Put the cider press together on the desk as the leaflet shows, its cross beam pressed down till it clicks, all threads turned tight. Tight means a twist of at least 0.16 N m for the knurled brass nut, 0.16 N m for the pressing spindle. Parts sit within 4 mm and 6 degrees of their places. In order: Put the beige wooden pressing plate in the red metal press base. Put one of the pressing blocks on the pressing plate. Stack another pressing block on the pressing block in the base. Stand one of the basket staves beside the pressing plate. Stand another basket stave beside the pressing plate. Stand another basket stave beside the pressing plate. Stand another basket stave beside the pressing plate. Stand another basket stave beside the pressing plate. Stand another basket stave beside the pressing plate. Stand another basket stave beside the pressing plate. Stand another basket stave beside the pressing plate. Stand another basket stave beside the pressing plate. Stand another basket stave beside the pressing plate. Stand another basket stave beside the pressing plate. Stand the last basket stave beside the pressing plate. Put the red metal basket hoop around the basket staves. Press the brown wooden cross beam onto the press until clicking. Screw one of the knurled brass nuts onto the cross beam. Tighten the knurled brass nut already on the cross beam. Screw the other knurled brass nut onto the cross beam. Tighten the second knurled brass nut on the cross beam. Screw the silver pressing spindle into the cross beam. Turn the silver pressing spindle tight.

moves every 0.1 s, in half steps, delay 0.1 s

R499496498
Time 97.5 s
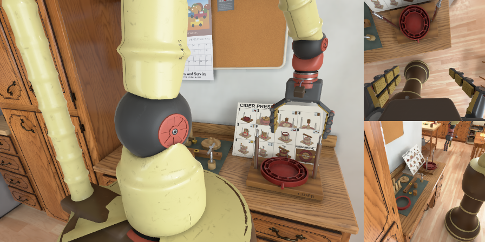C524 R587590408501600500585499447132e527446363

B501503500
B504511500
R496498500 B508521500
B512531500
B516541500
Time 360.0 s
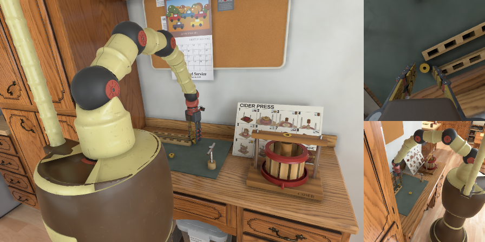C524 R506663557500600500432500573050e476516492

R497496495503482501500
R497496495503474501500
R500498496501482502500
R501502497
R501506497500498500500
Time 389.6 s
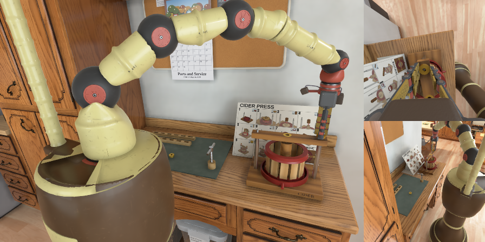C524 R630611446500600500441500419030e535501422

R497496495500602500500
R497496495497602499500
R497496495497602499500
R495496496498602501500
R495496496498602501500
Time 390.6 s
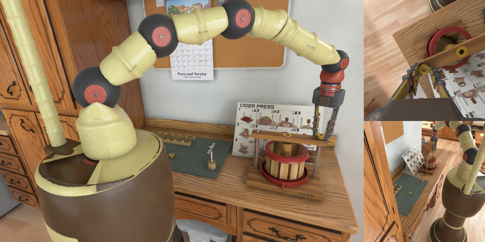C524 R631611446501600500435500576030e535500421

hold
hold
R494496499500500500500
hold
hold
hold
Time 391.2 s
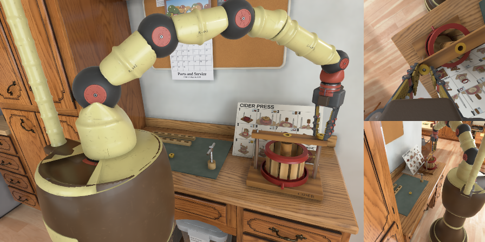C524 R631611446501600500438500579030e535500421

R496496500500500500500
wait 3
R496496500500500500510
R496496500500500500509
hold
hold
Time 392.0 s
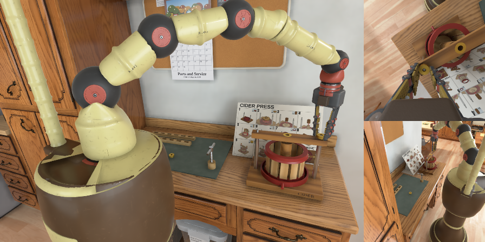C524 R631611446501600500439500579030e535500422

hold
hold
R496494498500498500500
R495494496500466500500
R496494493500424500500
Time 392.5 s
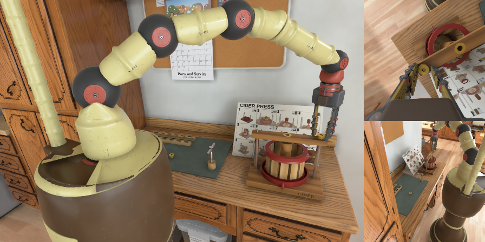C524 R630611446501600500436500577039e535500422

R494496494500400500500
R495496496500392500500
R494496499500390500500
R497494499502392499500
R497494499502392499500
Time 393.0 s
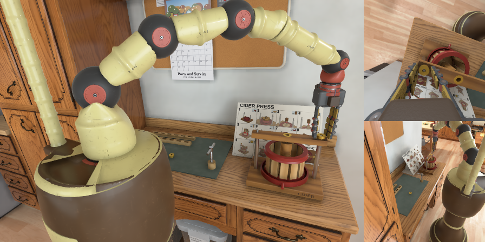C524 R630611445500600500400500495039e535500422

R496496498502392499500
R494496499500390500500
R494496499500390500500
R497494499502392499500
R497496499502392499500
